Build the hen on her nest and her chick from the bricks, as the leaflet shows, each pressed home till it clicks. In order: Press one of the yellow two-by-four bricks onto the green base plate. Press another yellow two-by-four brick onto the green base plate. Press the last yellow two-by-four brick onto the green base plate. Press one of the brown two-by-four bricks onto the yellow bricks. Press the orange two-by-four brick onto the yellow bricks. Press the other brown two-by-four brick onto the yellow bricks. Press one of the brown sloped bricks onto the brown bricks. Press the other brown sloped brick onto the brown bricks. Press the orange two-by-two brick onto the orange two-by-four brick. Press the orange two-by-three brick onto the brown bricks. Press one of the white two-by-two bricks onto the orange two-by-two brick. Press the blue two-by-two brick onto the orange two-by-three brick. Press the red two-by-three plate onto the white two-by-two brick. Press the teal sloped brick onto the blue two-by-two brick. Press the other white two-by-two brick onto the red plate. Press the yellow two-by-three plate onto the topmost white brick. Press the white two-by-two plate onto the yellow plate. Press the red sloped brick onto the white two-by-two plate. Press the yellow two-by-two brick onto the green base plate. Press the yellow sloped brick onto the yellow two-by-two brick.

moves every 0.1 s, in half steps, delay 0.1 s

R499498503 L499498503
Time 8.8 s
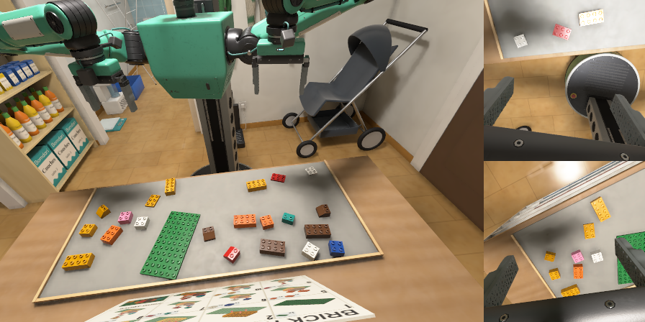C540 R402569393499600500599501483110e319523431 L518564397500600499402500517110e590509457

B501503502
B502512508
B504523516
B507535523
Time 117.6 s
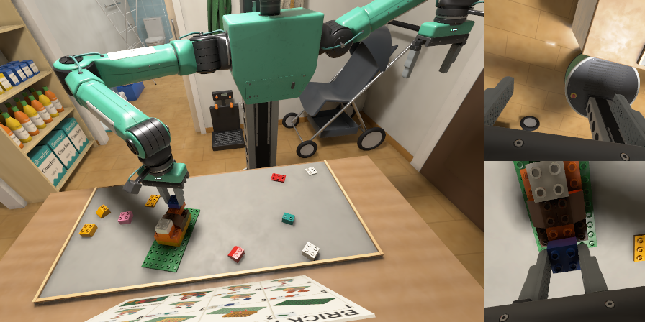C540 R442622351500600501401500516030e375550413 L626564413500600500402500483110e672510495

R502500503
R500500496
R502500499
R503500505
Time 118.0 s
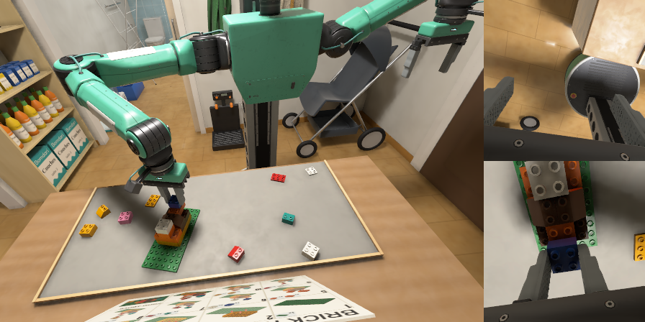C540 R442622351500600501401500516030e375550413 L626564414500600500402500483110e672510495

R502510506
R498518501
R499518498
R498514497
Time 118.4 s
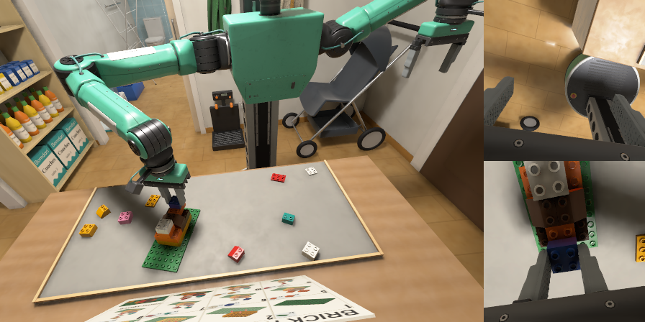C540 R442623352500600500401500516030e375550413 L626564414500600499402500483110e672510495

hold
hold
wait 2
R499508498
R498502501500500500512
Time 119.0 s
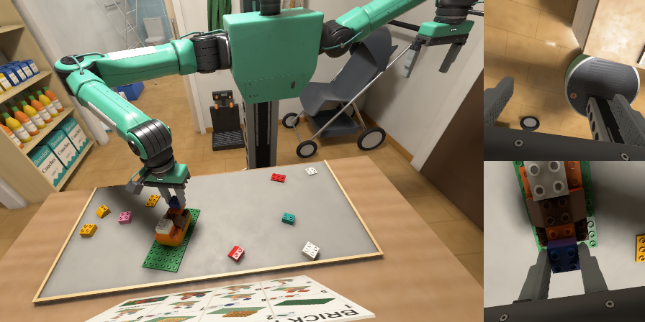C540 R442623352500600500401500516030e376550413 L626564414500600499402500483110e672509495

hold
R500500500
hold
R500492504
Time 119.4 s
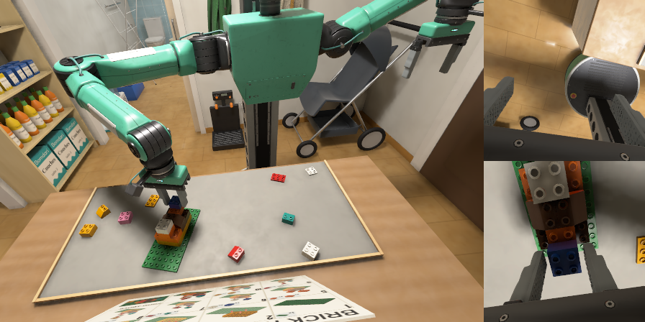C540 R442623351500600501401500516042e376550413 L626564413500600500402500483110e672510495

R500476504
R506458506500500500524
R532450517500502500500
R562456531500504500500
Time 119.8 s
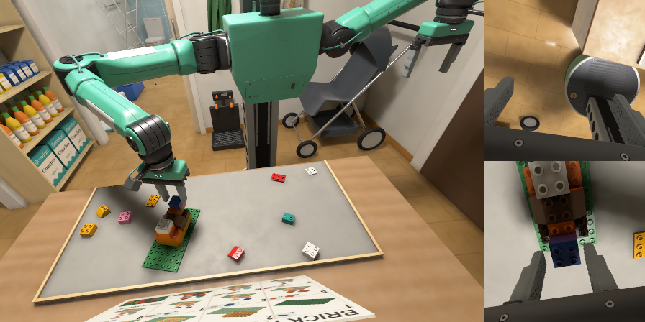C540 R443620351500600500401500516043e375549413 L626564413500600500402500483110e672510495

R592472544500506500500e532480456
R607490553500506500500e543484444
R615504558500506500500e552488436
R613512559500506500500e559496432
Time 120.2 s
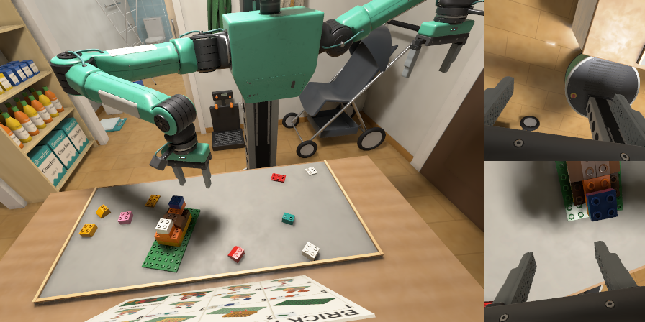C540 R457612358500600500402500520066e381546406 L626564413500600500402500483110e672509495

R612516557502506499500e568496428
R612522557502506499500e581498425
R612526557502506499500e592500425
R611526555500506500500
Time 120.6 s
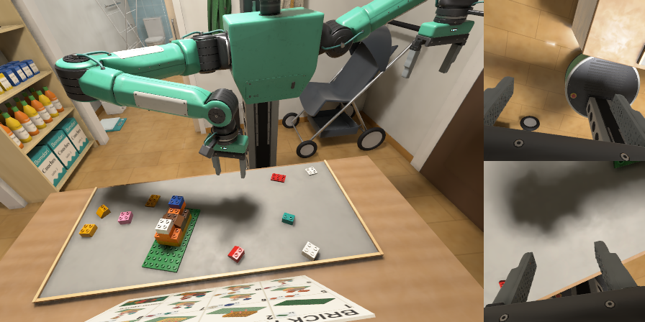C540 R484616372500600500403500524066e395545391 L626564413500600500402500483110e672510495

R607530553499506498500
R600532550501506497500
R585530545
R571528538500504500500
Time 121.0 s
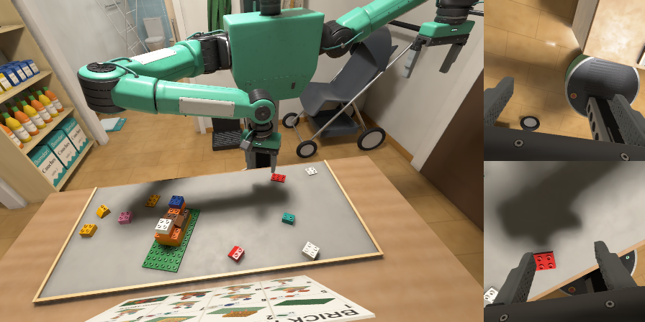C540 R507623382500600500404500529066e417547377 L626564413500600500402500483110e672510495

R550528527
R533526519499502498500e545514486
R516516511
hold
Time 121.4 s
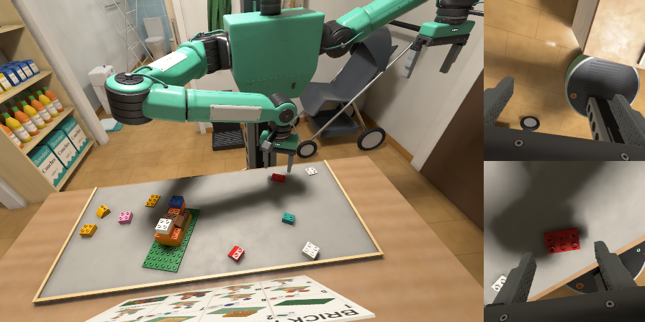C540 R519629388499600500405499531066e431551371 L626564413500600500402500483110e672509495

hold
hold
hold
hold
hold
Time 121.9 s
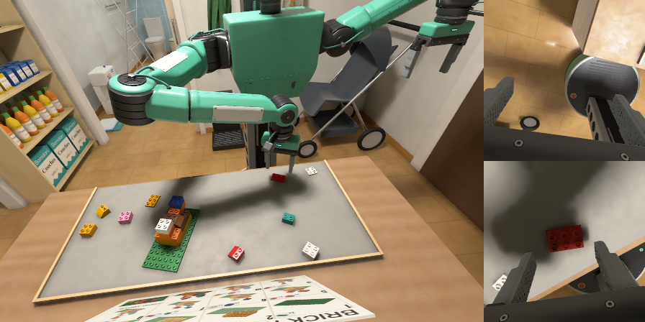C540 R520629389500600500405500531066e432552371 L626564413500600500402500483110e672509495

R496498500
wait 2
R498500501
hold
R498506501
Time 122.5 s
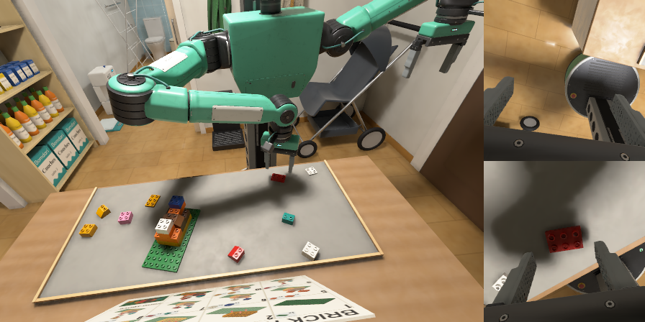C540 R520629389500600500405500531066e432552371 L626564413500600500402500483110e672509495

R497516502
R497532502
R498548501
R498548501
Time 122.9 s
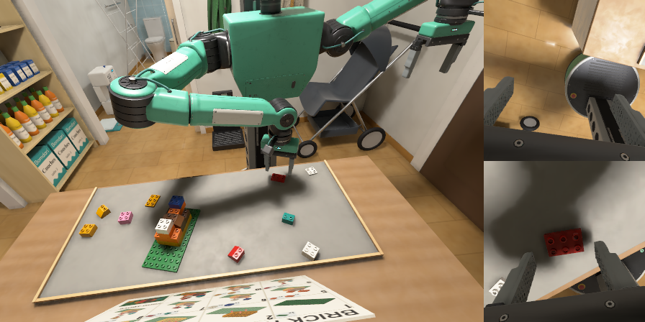C540 R520633389500600500405500531066e432554371 L626564413500600500402500483110e672509495

R498530501
R498512501500500500485
hold
hold
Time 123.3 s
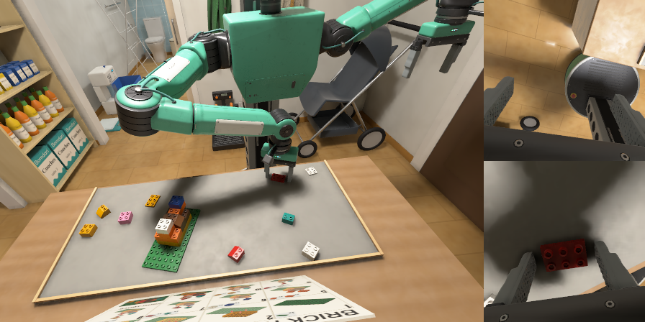C540 R520640389500600500405500531065e433559371 L626564413500600500402500483110e672509495

hold
R497498502500500500497
hold
R498500501500500500486
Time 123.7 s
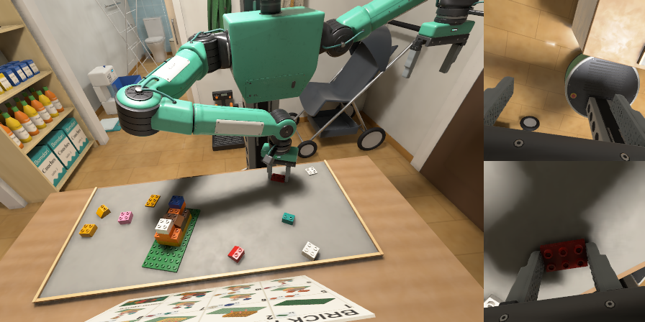C540 R520640389500600500405500531048e433559371 L626564413500600500402500483110e672509495

hold
hold
hold
R498486501
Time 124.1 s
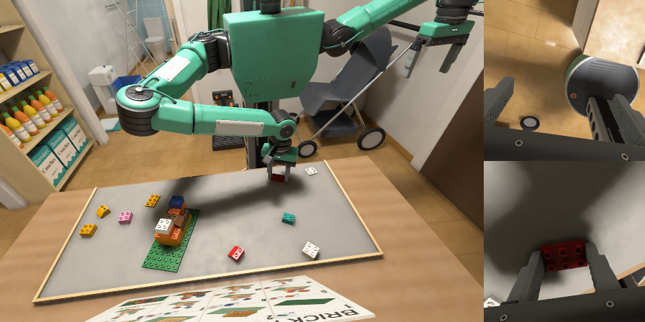C540 R520641389499600500405499531047e433559371 L626564413500600500402500483110e672509495

R497464502
R483446492499492498500e477462505
R459436472500476500500
R430438452500460500500
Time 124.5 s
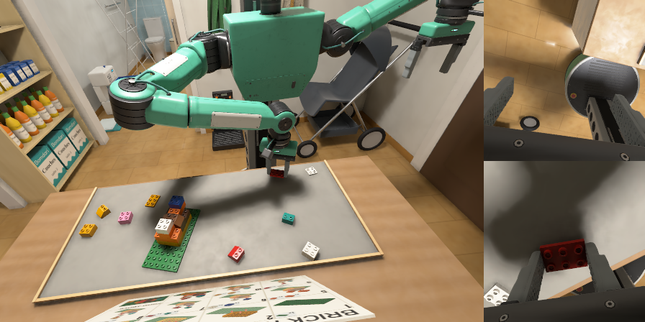C540 R518633387500600500404500527047e431555371 L626565413500600500402500483110e672509495

R409446439500448500500
R400456431500440500500
R396462426500436500500
R395468427498436501500e413484557
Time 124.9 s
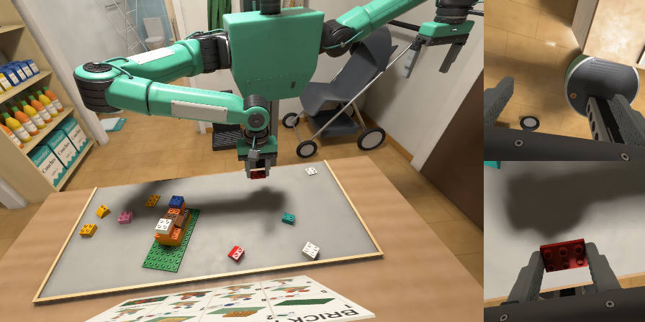C540 R499622374500600501401500488047e411547380 L626564413500600500402500483110e672509495

R394472425498436501500e427486556
R394476425498436501500e434494553
R394478425498436501500e446500549
R392480426498434501500e452502544
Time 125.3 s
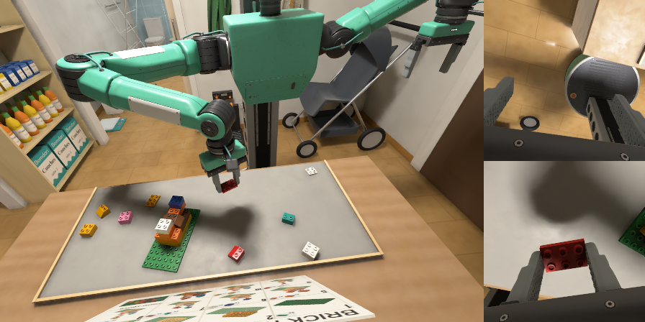C540 R479617360500600501414500449047e394545392 L626564414500600500402500483110e672510495

R392484426498434501500e459506540
R395484427498436501500e470506531
R400490431498440501500e479508523
R413494437498446501500e486500516
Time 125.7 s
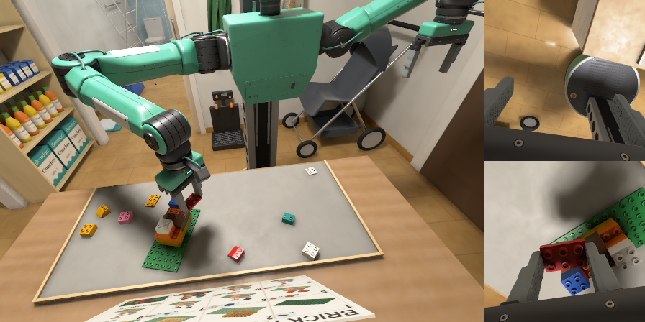C540 R454613342500600501451501413047e385545401 L626564413500600500402500483110e672510495

R426498447498452501500
R445504461498464501500
R463514476498476501500
R480514487498486501500
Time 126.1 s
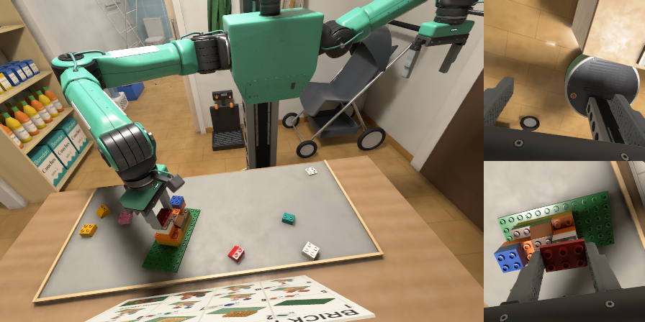C540 R440614331500600501480501402047e383546403 L626564413500600500402500483110e672510495

R492506495
R498500501
hold
hold
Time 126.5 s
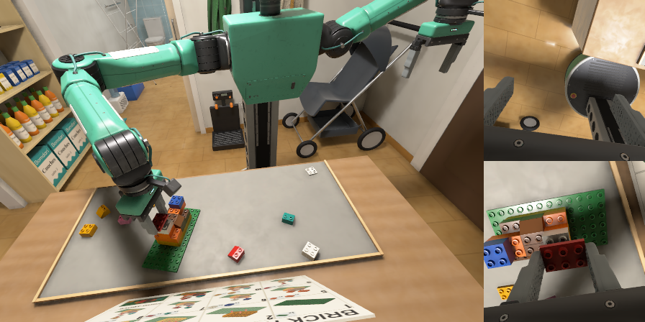C540 R438616330500600500484500401047e383547403 L626564413500600500402500483110e672510495

hold
hold
R503498501
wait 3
R504508502
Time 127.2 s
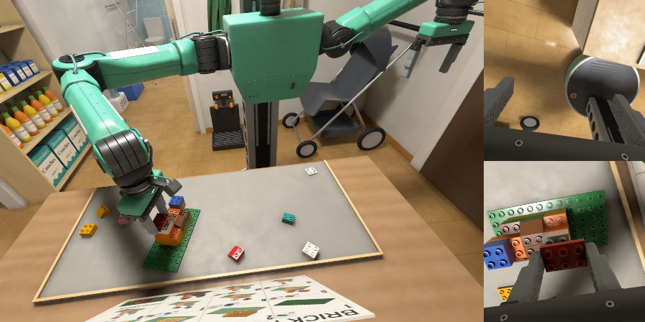C540 R438616330500600500484500401047e383547403 L626564413500600500402500483110e672510495

R506518501
R504518500
R500510500
R495504503
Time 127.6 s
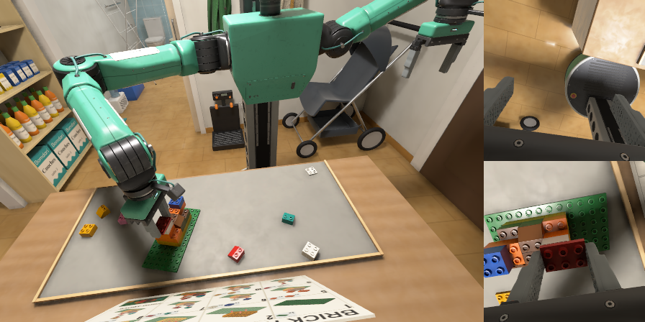C540 R439619330500600500484500401047e384548402 L626564413500600500402500483110e672510495

R493502504
R499502506
R505500504
R500500504
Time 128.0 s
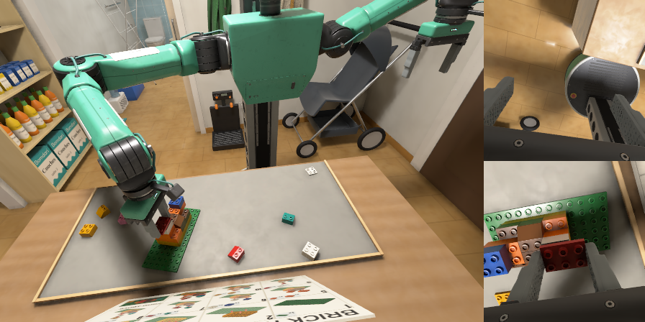C540 R439619330500600500484500401047e383548403 L626564413500600500402500483110e672510495

R496502505
R498512504
R499522503
R500522500
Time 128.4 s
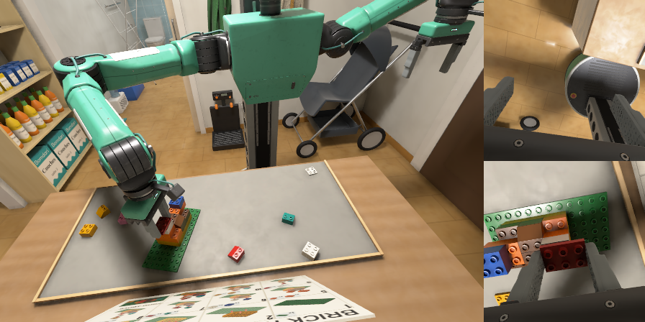C540 R439620330500600500484500401047e383548403 L626564414500600499402500483110e672510495

hold
hold
R499510503
R499502503500500500511
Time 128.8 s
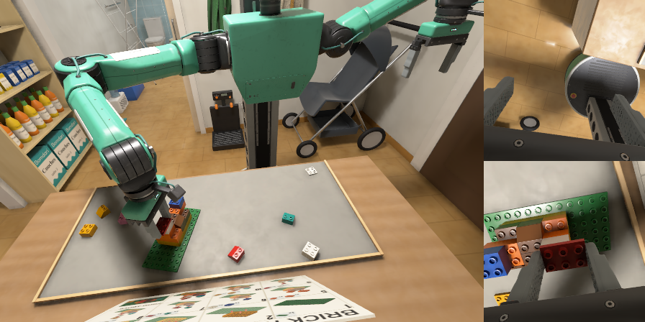C540 R439620330500600500484500401047e384549402 L626564414500600499402500483110e672510495

hold
hold
hold
R499490503
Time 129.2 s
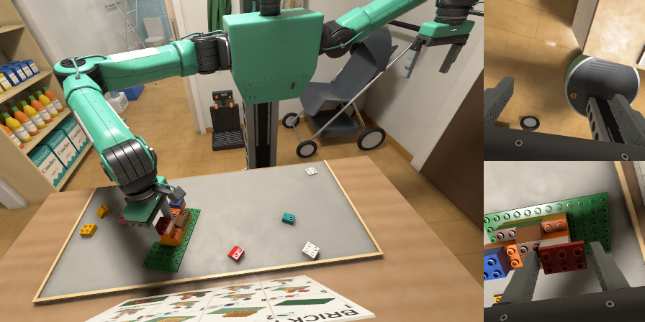C540 R439621330499600500484500401058e383549402 L626564413500600500402500483110e672510495

R501476502
R509462504500496500500
R540460510500482500500
R574470517500466500492e527484471
